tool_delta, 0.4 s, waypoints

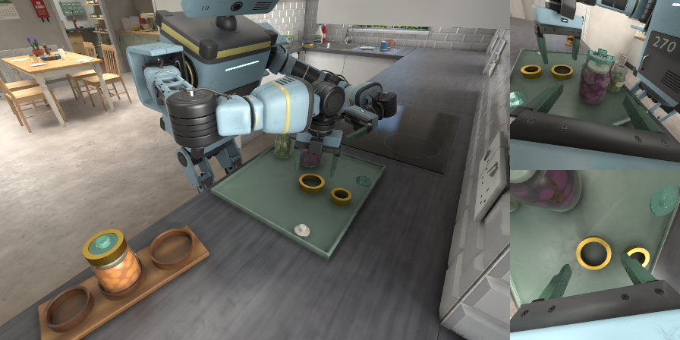R 162 401 576, 0 100 2, 93 1 -38, 90. L 275 369 758, -88 27 -39, -41 -1 91, 110. Base. Camera 1381, -1 57 82, 100 2 0

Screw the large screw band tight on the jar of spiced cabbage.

R502497534500500501500 L504504560 B500500500
